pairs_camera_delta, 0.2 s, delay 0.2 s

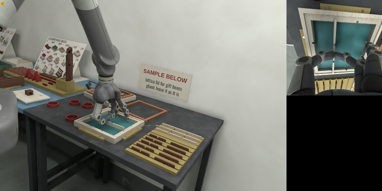R -156 107 940, -6 92 40, 53 -31 79, 0, tips 0 -12 158, 30 104 173, 0 9 160, -30 104 173. Camera 447, 11 -94 -31

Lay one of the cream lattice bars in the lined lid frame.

position x=-1 y=+5 z=+0 rotation rx=+0.5 ry=-0.1 rz=-0.1 thumb thumb_x=+0 thumb_y=+4 thumb_z=-2 index index_x=+0 index_y=+0 index_z=+0 middle middle_x=+0 middle_y=-5 middle_z=-2 ring ring_x=+0 ring_y=+0 ring_z=+0
